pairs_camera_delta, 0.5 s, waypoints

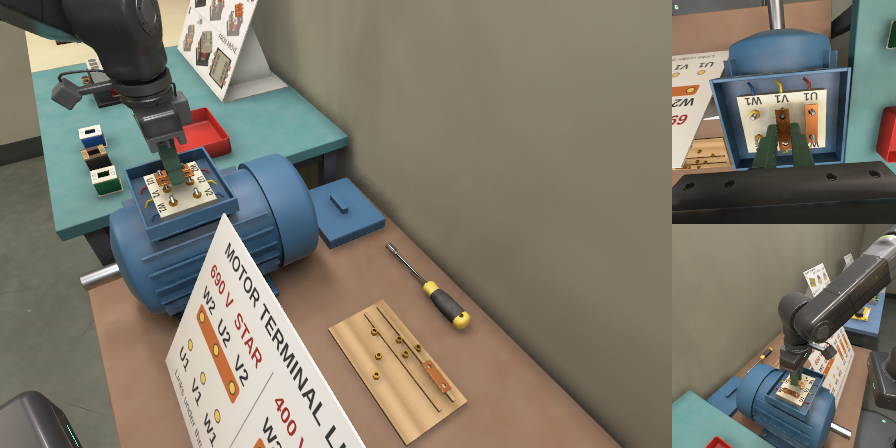R -244 -79 601, -1 71 70, -52 -60 61, 15. Base. Camera 629, 1 -71 -70

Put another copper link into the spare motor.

position x=+0 y=+9 z=+8 grip=-15 | base forward=+0 left=+0 turn_left=+0.0
